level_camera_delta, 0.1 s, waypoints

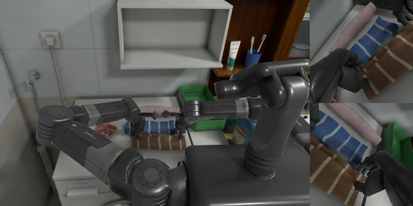R 138 746 804, -1 100 -10, -8 9 99, 27, tips 15 26 124, 21 68 125, 4 68 126, -13 68 122, -27 70 109. L -48 746 800, 0 99 -10, -21 -10 -97, 26, tips 15 -26 124, 21 -67 125, 4 -67 125, -13 -68 122, -28 -69 109. Base. Camera 786, 2 58 82, 100 -3 0

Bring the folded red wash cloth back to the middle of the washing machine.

R502500515502500500501t500500500i500500500m500500500r500500500l499499500 L501501515502500499501t500500500i500500500m500500500r500500500l500500500 B500500500
